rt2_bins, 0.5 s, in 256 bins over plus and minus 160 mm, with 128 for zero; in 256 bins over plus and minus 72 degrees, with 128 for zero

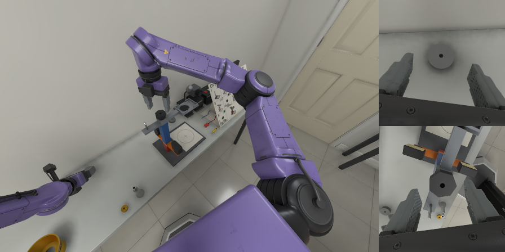R 519 -116 336, 0 -1 -100, -70 -72 1, 65. L 554 301 68, 71 0 -71, 0 -100 0, 82. Base. Camera 119 -37 664, 58 -31 -75, -48 -88 0

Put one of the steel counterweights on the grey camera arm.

0 120 114 129 128 128 199 80 128 128 128 128 128 128 32 128 128 128
